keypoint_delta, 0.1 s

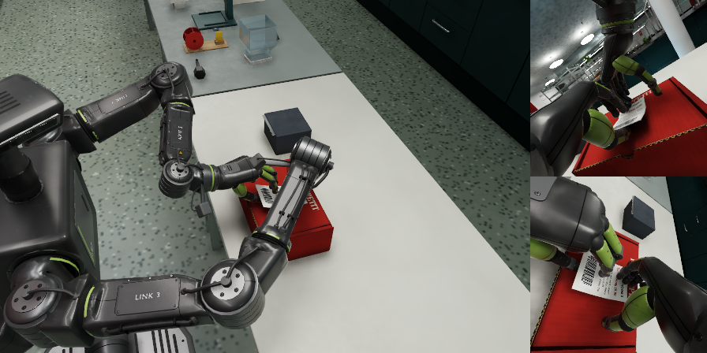R 74 756 701, -1 99 -12, 1 12 99, 70, tips 15 4 125, 21 89 125, 4 88 126, -12 90 122, -27 92 108. L 9 747 717, 56 81 18, -74 58 -32, 23, tips 15 -26 124, 24 -64 126, 6 -64 125, -10 -41 62, -22 -40 57. Base. Camera 866, 1 70 72, 100 -1 0

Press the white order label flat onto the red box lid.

R501506501499498491498503500t500500500i500500500m500506501r500500500l499500500 L493497498503498501497503498t500496500i500500500m500500500r500500501l500500502 B500500500
